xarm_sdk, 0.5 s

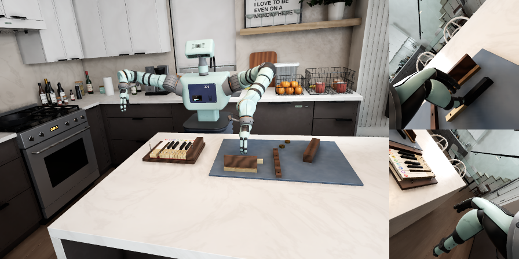R 408 -392 1121, 0 0 -100, 97 25 0, 81, tips 13 -10 103, 20 89 104, 5 90 105. L 630 327 982, 1 0 -100, -99 -12 -1, 18, tips 13 -24 105, 20 -54 106, 5 -54 105. Base. Camera 1664 452 1450, -90 -30 -33, -29 95 -8
right.set_servo_cartesian([408.3, -392.2, 1120.9, -180.0, 0.0, 104.6])
right.set_gripper_position(850)
right.move_thumb(12.7, -10.3, 103.3)
right.move_index(19.9, 88.9, 104.4)
right.move_middle(5.3, 89.8, 105.2)
left.set_servo_cartesian([630.3, 327.4, 981.8, -179.5, -0.3, -82.9])
left.set_gripper_position(188)
left.move_thumb(12.7, -23.9, 104.8)
left.move_index(20.2, -54.4, 105.5)
left.move_middle(5.2, -54.4, 105.3)
base.move(0.0, 0.0, 0.0)

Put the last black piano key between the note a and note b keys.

right.set_servo_cartesian([407.8, -391.1, 1121.5, -180.0, 0.1, 104.6])
right.move_thumb(12.4, -10.4, 102.7)
right.move_index(20.0, 89.0, 104.4)
right.move_middle(5.7, 90.0, 105.0)
left.set_servo_cartesian([629.7, 325.9, 980.4, -179.8, 0.1, -83.3])
left.set_gripper_position(187)
left.move_thumb(12.6, -24.1, 104.8)
left.move_index(20.2, -54.3, 105.5)
base.move(0.0, -0.1, 0.0)
